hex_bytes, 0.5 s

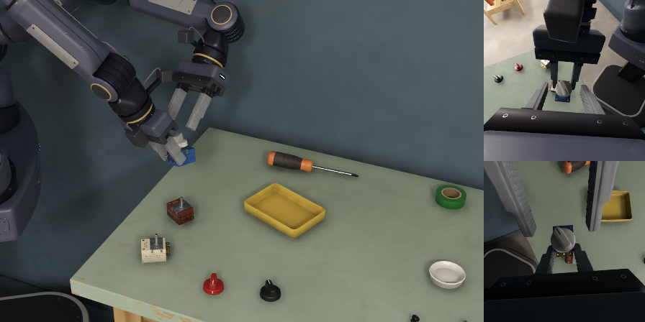R -128 855 1333, 44 88 19, 71 -21 -67, 34. L -111 795 1370, -39 67 -63, -71 22 67, 58. Camera 1822, 1 54 84, 100 -1 0

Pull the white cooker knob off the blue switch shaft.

800800800800800800C6377F80698280881D7FD780
